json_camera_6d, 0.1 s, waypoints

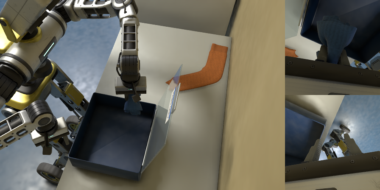R -297 172 1053, 0 57 82, -91 34 -23, 58. L -42 21 1178, 0 58 82, -100 3 -2, 21. Base. Camera 1953, 0 -58 -82
{"right": {"position": [-0.297, 0.172, 1.053], "rotation": [0.411, 0.747, -0.522, -0.912, 0.337, -0.234], "gripper": 0.058}, "left": {"position": [-0.042, 0.021, 1.178], "rotation": [0.031, 0.817, -0.575, -1.000, 0.025, -0.017], "gripper": 0.021}, "base": [0.000, 0.000, 0.000]}

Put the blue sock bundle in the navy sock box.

{"right": {"position": [-0.299, 0.172, 1.053], "rotation": [0.411, 0.747, -0.523, -0.912, 0.338, -0.233], "gripper": 0.058}, "left": {"position": [-0.043, 0.021, 1.176], "rotation": [0.029, 0.817, -0.575, -1.000, 0.022, -0.019], "gripper": 0.013}, "base": [-0.048, 0.003, -0.145]}
